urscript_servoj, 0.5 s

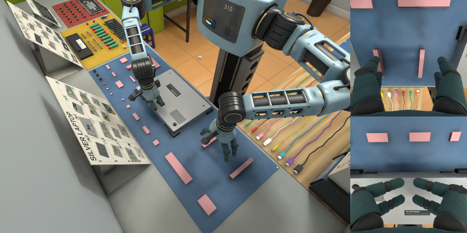R joints 88 14 -104 81 -86 76 -22, 470 -11 59, -6 1 -100, -3 -100 -1, 14, tips 19 -15 109, 19 15 109, -19 15 109, -19 -15 109. L joints 107 77 -116 119 -92 79 -51, 406 323 111, 1 0 -100, -4 -100 0, 112, tips 19 66 131, 19 -66 131, -19 -66 131, -19 66 131. Torso joints 690. Base. Camera 703 467 750, -33 -44 -84, -78 62 -2
servoj([1.5308, 0.2408, -1.8143, 1.4128, -1.5074, 1.3290, -0.3801]) # right
rq_move(223) # right
set_thumb([0.019, -0.015, 0.109]) # right
set_index([0.019, 0.015, 0.109]) # right
set_middle([-0.019, 0.015, 0.109]) # right
set_ring([-0.019, -0.015, 0.109]) # right
servoj([1.8621, 1.3411, -2.0262, 2.0713, -1.6030, 1.3835, -0.8907]) # left
rq_move(0) # left
set_thumb([0.019, 0.066, 0.131]) # left
set_index([0.019, -0.066, 0.131]) # left
set_middle([-0.019, -0.066, 0.131]) # left
set_ring([-0.019, 0.066, 0.131]) # left
set_torso([0.690])
set_base([0.000, 0.000, 0.0000])

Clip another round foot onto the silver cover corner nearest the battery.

servoj([1.5472, 0.6226, -1.8321, 1.4801, -1.5106, 1.3358, -0.6963]) # right
rq_move(222) # right
servoj([1.8610, 1.3419, -2.0270, 2.0706, -1.6047, 1.3830, -0.8918]) # left
set_ring([-0.019, 0.065, 0.131]) # left
set_base([0.000, 0.000, -0.0001])
